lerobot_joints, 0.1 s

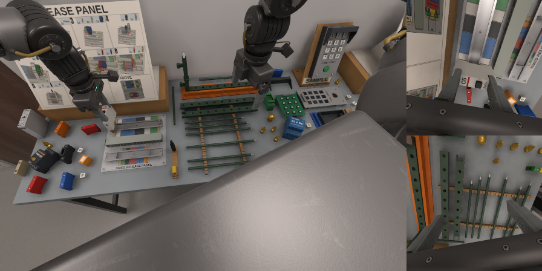R joints 121 49 -121 133 -71 10 80, 400 -321 969, 0 0 -100, -100 0 0, 110. L joints 101 9 -115 80 -69 15 -129, 581 113 904, 0 0 -100, -94 35 0, 44. Torso joints 713. Base. Camera 108 -30 1390, 43 -21 -88, -44 -90 0
{"right_j1.pos": 120.8, "right_j2.pos": 49.1, "right_j3.pos": -121.2, "right_j4.pos": 133.2, "right_j5.pos": -71.3, "right_j6.pos": 9.7, "right_j7.pos": 80.1, "right_grip.pos": 100, "left_j1.pos": 101.4, "left_j2.pos": 9.5, "left_j3.pos": -115.0, "left_j4.pos": 80.3, "left_j5.pos": -69.1, "left_j6.pos": 14.7, "left_j7.pos": -129.2, "left_grip.pos": 40, "t1.pos": 712.7, "forward.pos": 0.0, "left.pos": 0.0, "turn_left.pos": 0.0}

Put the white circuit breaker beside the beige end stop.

{"right_j1.pos": 120.8, "right_j2.pos": 49.1, "right_j3.pos": -121.2, "right_j4.pos": 133.4, "right_j5.pos": -71.3, "right_j6.pos": 9.7, "right_j7.pos": 80.3, "right_grip.pos": 100, "left_j1.pos": 99.0, "left_j2.pos": 9.0, "left_j3.pos": -115.4, "left_j4.pos": 79.8, "left_j5.pos": -67.6, "left_j6.pos": 12.9, "left_j7.pos": -128.7, "left_grip.pos": 28, "t1.pos": 712.8, "forward.pos": 0.0, "left.pos": 0.0, "turn_left.pos": 0.0}
